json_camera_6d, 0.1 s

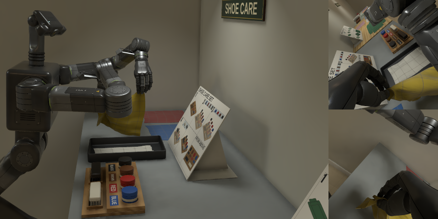R -285 -9 1761, -1 96 28, -15 -28 95, 0, tips 15 40 125, 21 56 126, 4 54 125, -13 49 121, -27 51 110. L -113 -86 1749, 0 97 23, -14 -23 96, 1, tips 15 -40 124, 21 -55 125, 4 -57 126, -12 -51 122, -28 -53 109. Base. Camera 602, 0 -97 -25
{"right": {"position": [-0.285, -0.009, 1.761], "rotation": [-0.989, 0.034, -0.145, -0.148, -0.282, 0.948], "gripper": 0.000, "thumb": [0.015, 0.040, 0.125], "index": [0.021, 0.056, 0.126], "middle": [0.004, 0.054, 0.125], "ring": [-0.013, 0.049, 0.121], "little": [-0.027, 0.051, 0.110]}, "left": {"position": [-0.113, -0.086, 1.749], "rotation": [-0.990, 0.032, -0.141, -0.144, -0.231, 0.962], "gripper": 0.001, "thumb": [0.015, -0.040, 0.124], "index": [0.021, -0.055, 0.125], "middle": [0.004, -0.057, 0.126], "ring": [-0.012, -0.051, 0.122], "little": [-0.028, -0.053, 0.109]}, "base": [0.000, 0.000, 0.000]}

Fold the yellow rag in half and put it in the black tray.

{"right": {"position": [-0.285, -0.009, 1.761], "rotation": [-0.989, 0.034, -0.144, -0.148, -0.282, 0.948], "gripper": 0.000, "thumb": [0.015, 0.042, 0.124], "index": [0.021, 0.054, 0.125], "middle": [0.004, 0.054, 0.125], "ring": [-0.013, 0.049, 0.121], "little": [-0.027, 0.051, 0.110]}, "left": {"position": [-0.113, -0.086, 1.749], "rotation": [-0.990, 0.032, -0.141, -0.144, -0.231, 0.962], "gripper": 0.000, "thumb": [0.015, -0.041, 0.124], "index": [0.021, -0.054, 0.125], "middle": [0.005, -0.057, 0.126], "ring": [-0.012, -0.051, 0.122], "little": [-0.028, -0.053, 0.109]}, "base": [0.000, 0.000, -0.001]}
